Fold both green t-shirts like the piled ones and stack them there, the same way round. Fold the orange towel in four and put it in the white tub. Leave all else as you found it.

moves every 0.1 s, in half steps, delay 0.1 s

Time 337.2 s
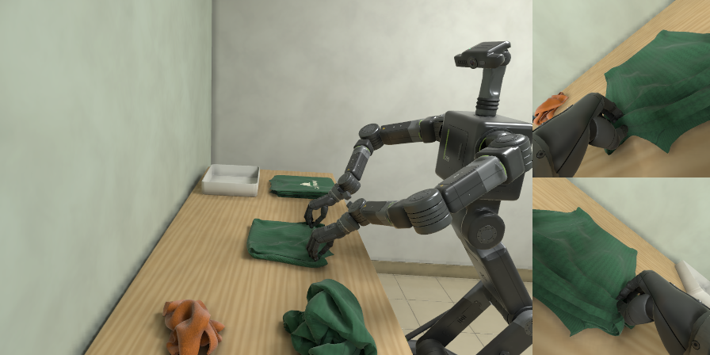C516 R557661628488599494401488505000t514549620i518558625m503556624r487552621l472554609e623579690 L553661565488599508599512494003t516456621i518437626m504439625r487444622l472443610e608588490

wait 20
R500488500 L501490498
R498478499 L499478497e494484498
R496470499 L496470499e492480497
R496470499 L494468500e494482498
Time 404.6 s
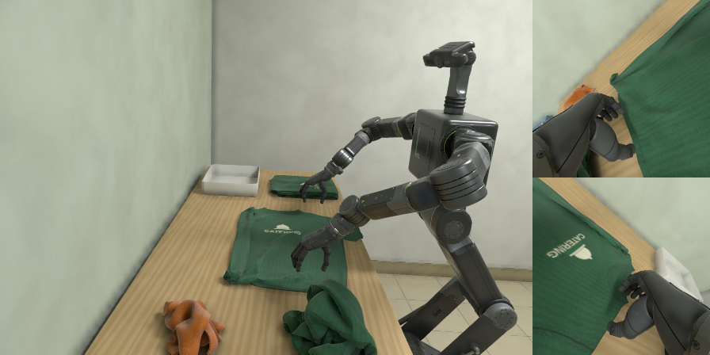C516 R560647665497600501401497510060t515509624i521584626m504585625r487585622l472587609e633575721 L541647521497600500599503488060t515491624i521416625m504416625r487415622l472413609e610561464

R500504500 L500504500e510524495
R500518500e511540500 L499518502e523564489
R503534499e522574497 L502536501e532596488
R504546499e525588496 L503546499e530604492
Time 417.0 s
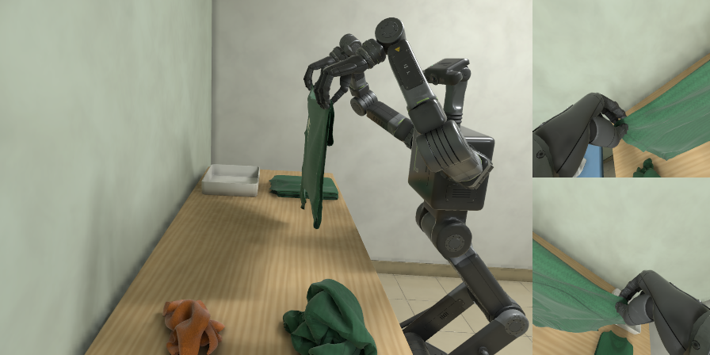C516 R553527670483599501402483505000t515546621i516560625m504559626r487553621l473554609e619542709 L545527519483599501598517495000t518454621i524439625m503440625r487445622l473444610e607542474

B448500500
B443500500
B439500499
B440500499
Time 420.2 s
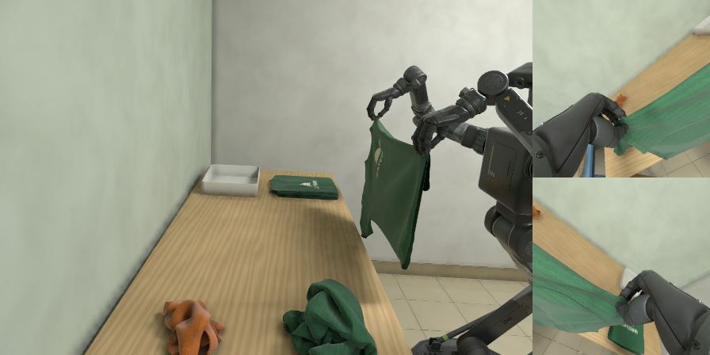C516 R618556667482598501402482505000t515546621i516560625m504559626r487553621l473554609e692559715 L610556516483598501598517494000t518453621i524439625m503440625r487445622l473444610e679559460

R502574501 L503576499
R502574501 L503574499
R500574500 L503574499
R500568500 L503568499
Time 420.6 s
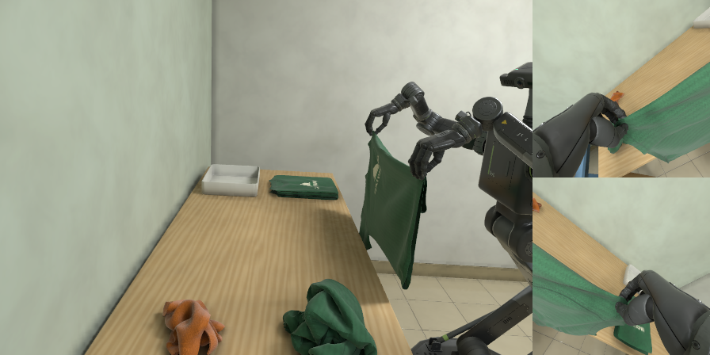C516 R618573667482598501402482505000t515546621i516560625m504559626r487553621l473554609e698565718 L611572515483598501598517494000t518453621i524439625m503440625r487445622l473444610e685565456

R500542500 L501544498
R502514501 L500514500
hold
hold
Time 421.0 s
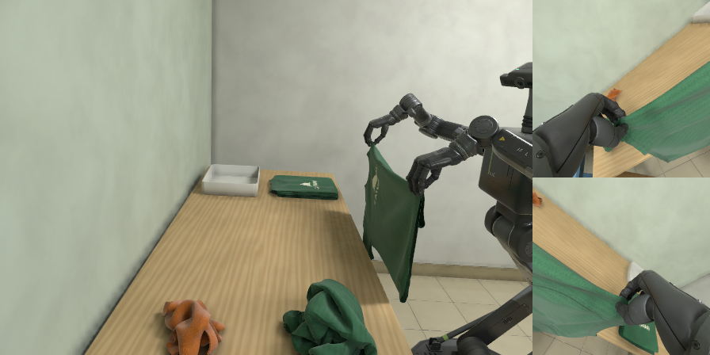C516 R618582667482598501402482505000t515546621i516560625m504559626r487553621l473554609e701568719 L611582515482598501598518494000t518453621i524439625m503440625r487445622l473444610e688568455

hold
hold
hold
R498498499 L500498500
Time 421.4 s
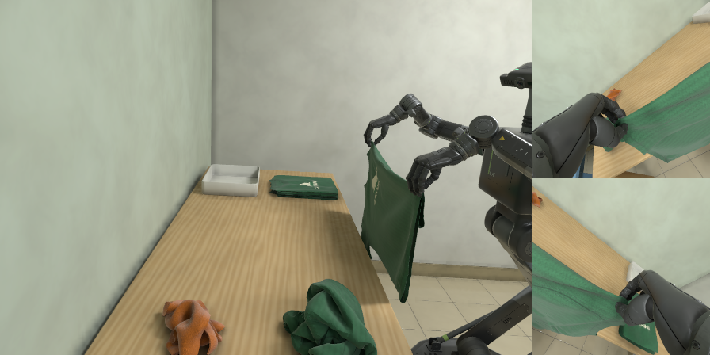C516 R618582667482598501402482505000t515546621i516560625m504559626r487553621l473554609e701568719 L611582515483598501598517494000t518453621i524439625m503440625r487445622l473444610e688568455

L498498499
R498498499
hold
hold
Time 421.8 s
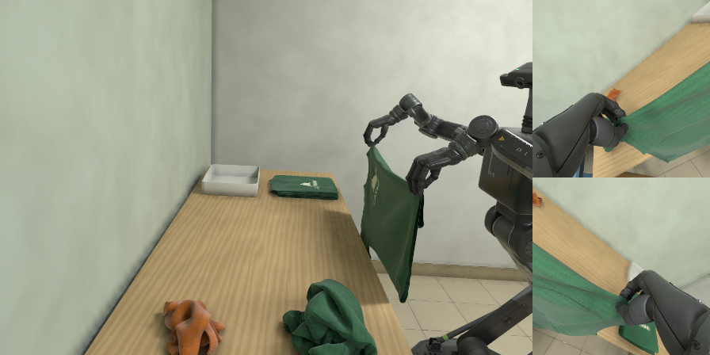C516 R618582667482598501402482505000t515546621i516560625m504559626r487553621l473554609e701568719 L610582515483598501598517494000t518453621i524439625m503440625r487445622l473444610e688568455

hold
hold
B505500500
B513500500
B524500500
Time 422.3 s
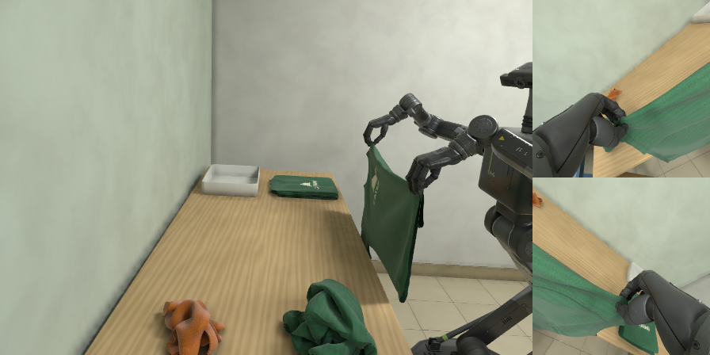C516 R617582667482598501402482505000t515546621i516560625m504559626r487553621l473554609e700568719 L610582515482598501598518494000t518453621i524439625m503440625r487445622l473444610e687568455

B533500500
B542500500
B550501500
B555501500
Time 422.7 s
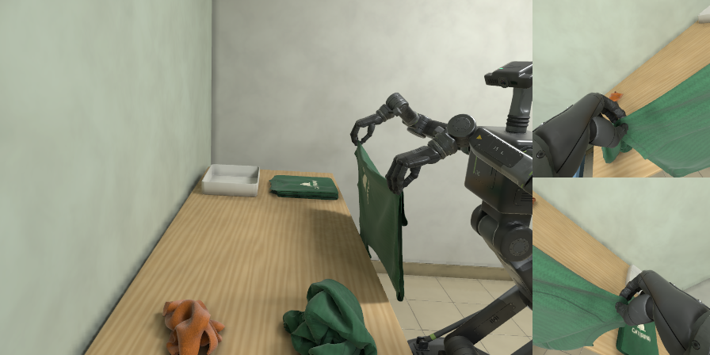C516 R601582667482598501402482505000t515546621i516560625m504559626r487553621l473554609e686568720 L594582516482598501598518494000t518453621i524439625m503441625r487445622l473444610e673568456

B559500500
B561500500
R501498503 B561500500
B560501500
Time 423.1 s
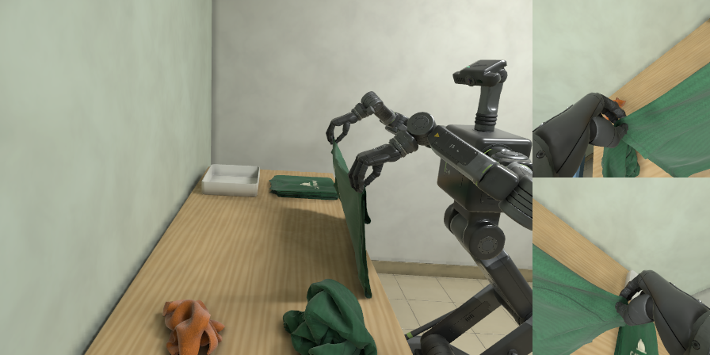C516 R575582669482598501402482505000t515546621i516560625m504559626r487553621l473554609e661568721 L567582517482598501598518494000t518453621i524439625m503441625r487445622l473444610e648568457

B557501500
B553500500
B548500500
B540500500
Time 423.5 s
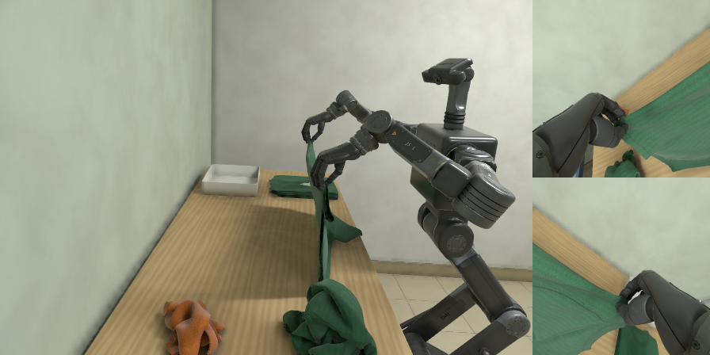C516 R550582670483598501402483505000t515546621i516560625m504559626r487553621l473554609e635568722 L542582518483599501598517494000t518453621i524439625m503440625r487445622l473444610e623568458

B531500500
B520500500
B510500500
hold
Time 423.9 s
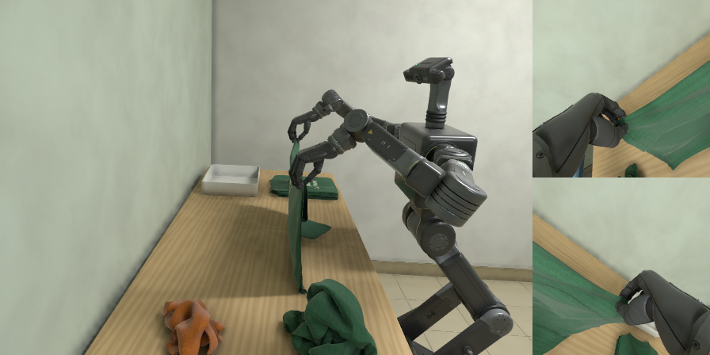C516 R537583671483598501402483505000t515546621i516560625m504559626r487553621l473554609e622568723 L530582519483599501598517494000t518453621i524439625m503440625r487445622l473444610e609568458

hold
hold
hold
hold
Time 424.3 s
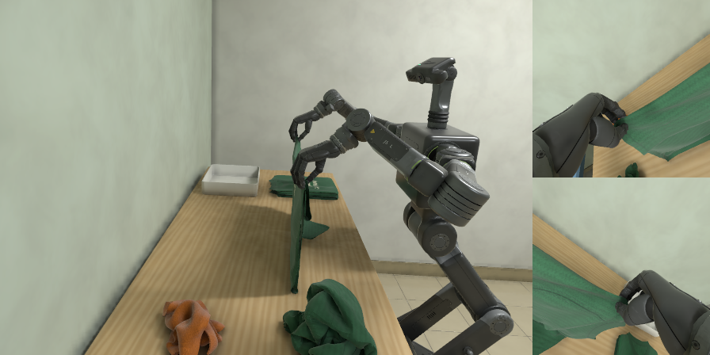C516 R539582671482598501402482505000t515546621i516560625m504559626r487553621l473554609e621568723 L531582519482598501598518494000t518453621i524439625m503440625r487445622l473444610e608568459

hold
hold
hold
hold
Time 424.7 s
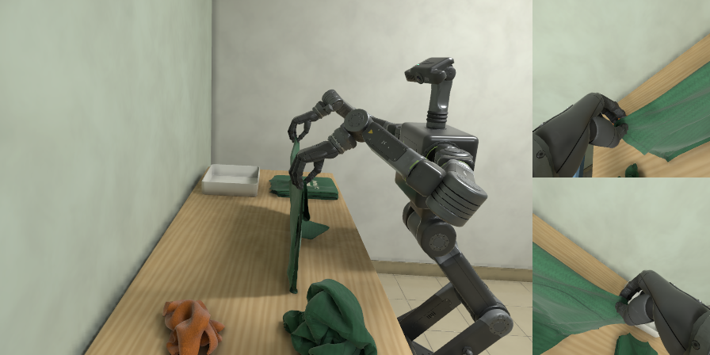C516 R538582670482598501402482505000t515546621i516560625m504559626r487553621l473554609e620568723 L530582519483598501598517494000t518453621i524439625m503440625r487445622l473444610e608568459

R485518501 L485518501
R470538502 L470538502
R461548501 L461548501
R461546503 L461546501
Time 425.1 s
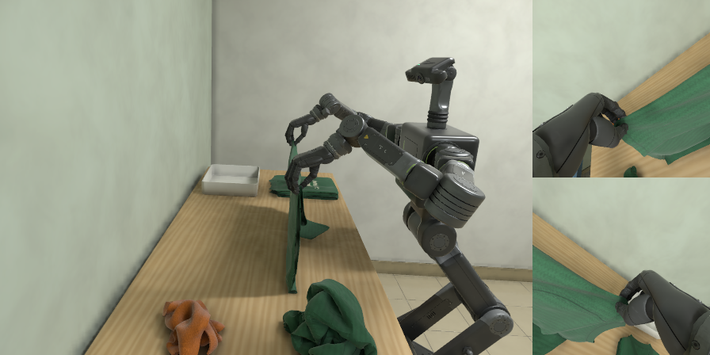C516 R534587671482598501402482505000t515546621i516560625m504559626r487553621l473554609e619570723 L526587519483599501598517494000t518453621i524439625m503440625r487445622l473444610e607569459

R463544504 L461544501
R465544503 L463544502
R463546502 L465544503
R463544502 L465546503
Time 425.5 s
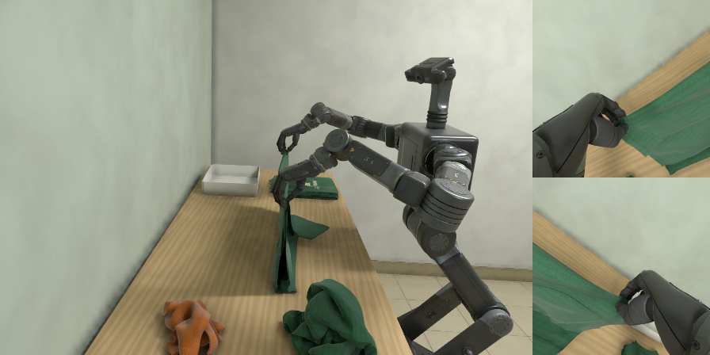C516 R526597671483598501402483505000t515546621i516560625m504559626r487553621l473554609e616573722 L518597520483599501598517494000t518453621i524439625m503440625r487445622l473444610e603573461

R463544502 L463544502499498502500
R465544503 L464544500
R465544503 L463544502
R465544503 L466544501
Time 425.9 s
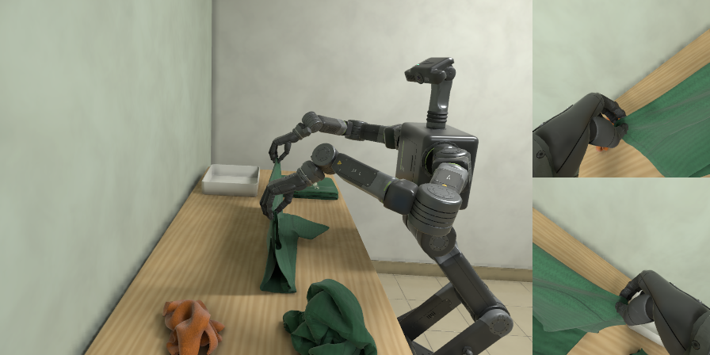C516 R518607672483598501402483505000t515546621i516560625m504559626r487553621l473554609e612577719 L510607520483598501598517495000t518453621i524439625m503440625r487445622l473444610e599577463

R465544503 L468544501500500500500
R468544501e481512489 L468544501e480510514
R470542502 L470544502
R470542502 L468540501
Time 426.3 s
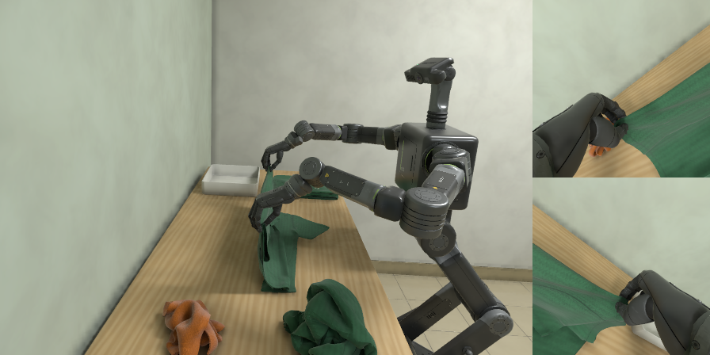C516 R510617672483598501402483505000t515546621i516560625m504559626r487553621l473554609e608580717 L502617521483599501598517495000t518453621i524439625m503440625r487445622l473444610e595580466

R470542502 L470542502
R468544501 L468542501
R468544501 L470544502
R470542502 L470542502
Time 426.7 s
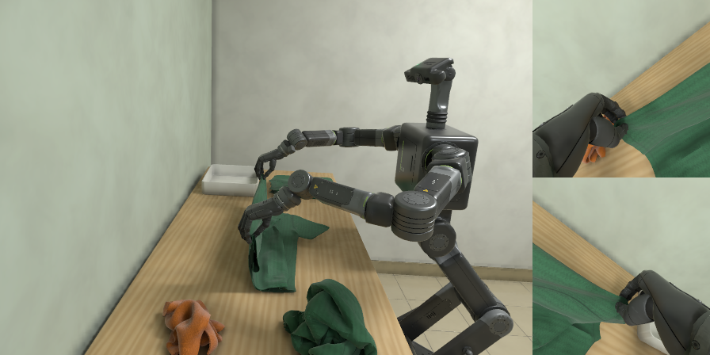C516 R503627672483599501402483505000t515546621i516560625m504559626r487553621l473554609e603584714 L495627521483599501598517495000t518453621i524439625m503440625r487445622l473444610e591584470

R470542502 L470542500
R470542502 L470542500
R468542501 L468542501
R470542502 L468542501
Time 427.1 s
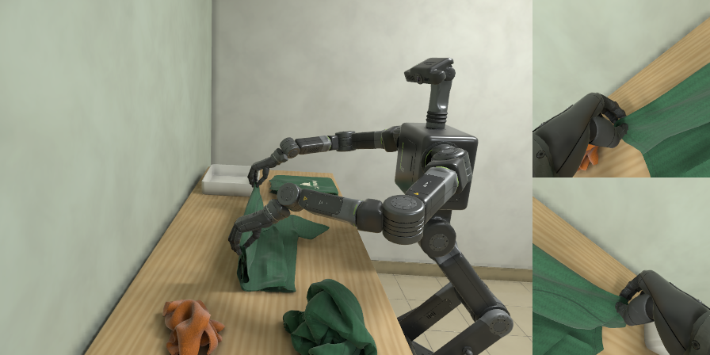C516 R497635673483598501402483505000t515546621i516560625m504559626r487553621l473554609e599588710 L489635521483599501598517495000t518453621i524439625m503440625r487445622l473444610e587588474

R470544502 L468544501
R470542502e475510474 L470542502
R474536502500500500500e475508474 L474536502
R478526501501500498500 L478528501500500500500
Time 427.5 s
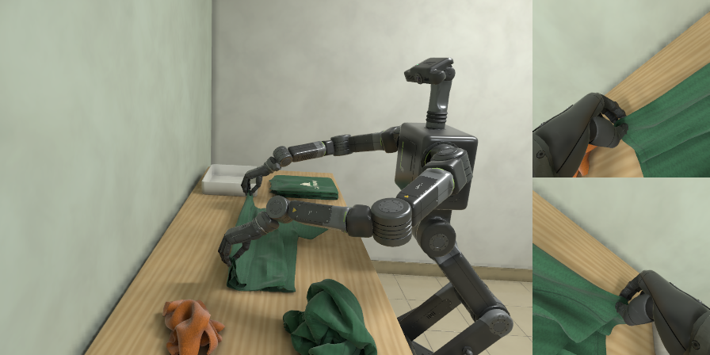C516 R489646673483599501402483505000t515546621i516560625m504559626r487553621l473554609e594592704 L481646522483599501598517495000t518453621i524439625m503440625r487445622l473444610e582592480

R481528500 L481526500499500497500
R481528500 L483526500
R482528502501500498500 L481526500
R482526502499500497500 L480528502501500498500
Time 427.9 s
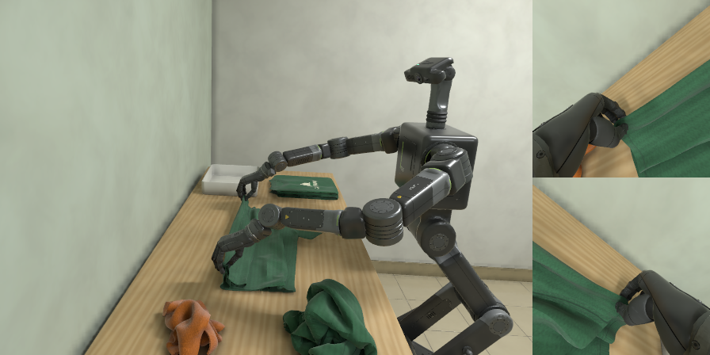C516 R484652673484599501401484505000t515546621i516560625m504559626r487553621l473554609e590594699 L477652522484599501599516495000t518454621i524439625m503441625r487445622l473444610e579595485

R481524500 L482526502
R481524500501500498500 L483526500
R483520500 L485520501
R485512501 L485514501500500500500
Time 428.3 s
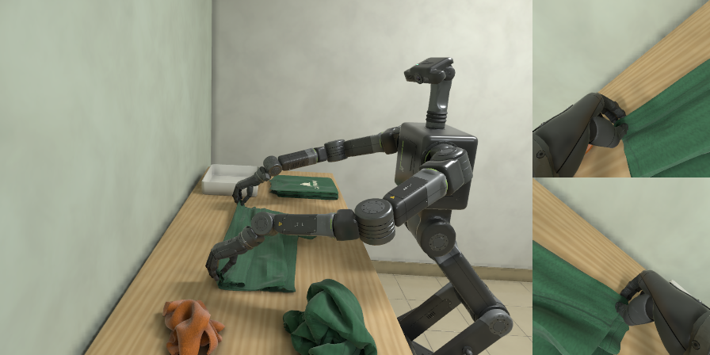C516 R480658674486599501401486505000t515546621i516560625m504559626r487553621l473554609e586597694 L472658522486599501599514495000t518454621i524439625m503441625r487445622l473444610e576597491

R487510502 L487510500
R489508500 L487508500
R494504500499500502500
hold
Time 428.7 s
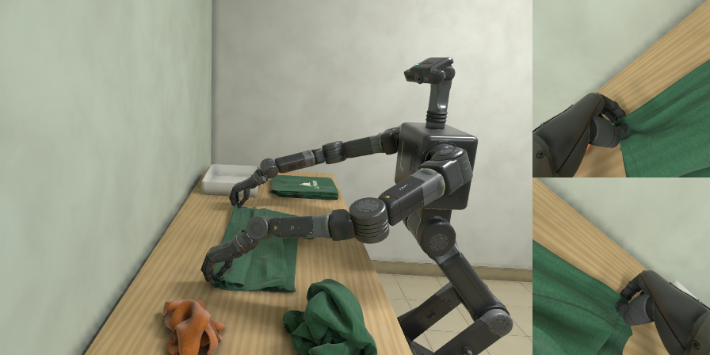C516 R477661674486599501401486505000t515546621i516560625m504559626r487553621l473554609e583598689 L469661522486599501599514495000t518453621i524439625m503440625r487445622l473444610e573598496

hold
hold
L502498501
hold
hold
